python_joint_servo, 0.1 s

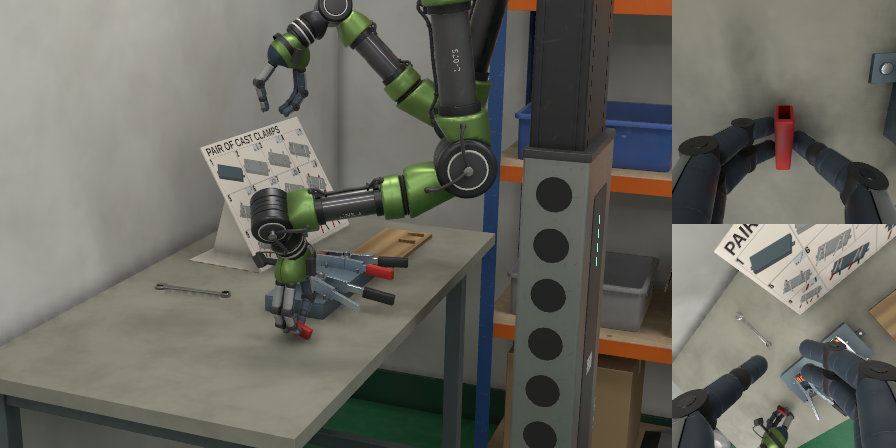R joints -15 6 131 22 -87 152, 507 -57 1168, 24 9 -97, -62 -75 -23, 27, tips 0 -23 146, 12 22 146, -12 21 146. L joints 23 -16 96 34 -102 60, 316 255 826, 0 0 -100, -14 -99 0, 9, tips 0 13 145, 12 -14 146, -12 -12 146. Torso joints 772. Base. Camera -480 1904 1549, 38 -88 -28, -92 -40 0
right.servo_j([-0.269, 0.106, 2.280, 0.386, -1.516, 2.656])
right.gripper.move(0.027)
right.move_thumb(0.000, -0.023, 0.146)
right.move_index(0.012, 0.022, 0.146)
right.move_middle(-0.012, 0.021, 0.146)
left.servo_j([0.402, -0.274, 1.684, 0.597, -1.779, 1.043])
left.gripper.move(0.009)
left.move_thumb(0.000, 0.013, 0.145)
left.move_index(0.012, -0.014, 0.146)
left.move_middle(-0.012, -0.012, 0.146)
torso.move(0.772)
base.move(0.000, 0.000, 0.000)

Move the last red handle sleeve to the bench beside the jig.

right.move_index(0.012, 0.021, 0.146)
left.servo_j([0.402, -0.270, 1.660, 0.595, -1.764, 1.033])
left.gripper.move(0.000)
left.move_thumb(0.000, 0.004, 0.142)
left.move_index(0.012, -0.007, 0.144)
left.move_middle(-0.012, -0.004, 0.144)
